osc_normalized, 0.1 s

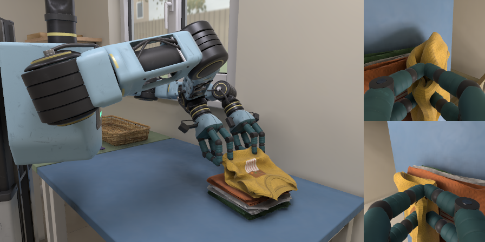R 445 -14 126, 22 -64 -74, -23 70 -68, 0, tips 18 -5 131, 19 5 132, -19 8 130, -19 -10 130. L 572 29 125, 21 -64 -74, 24 -70 68, 0, tips 19 5 131, 19 -4 132, -19 -10 130, -19 9 130. Base. Camera 123 -717 392, 27 94 -21, 96 -28 1

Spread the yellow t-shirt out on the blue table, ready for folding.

[0.016, -0.053, 0.051, 0.000, 0.000, 0.000, 1.00, 0.000, 0.000, 0.000, 0.000, 0.000, 0.000, 0.000, 0.000, 0.000, 0.000, 0.000, 0.000, 0.013, -0.056, 0.045, 0.000, 0.000, 0.000, 1.00, 0.000, 0.000, 0.000, 0.000, 0.000, 0.000, 0.000, 0.000, 0.000, 0.000, 0.000, 0.000, 0.000, 0.000, 0.000]
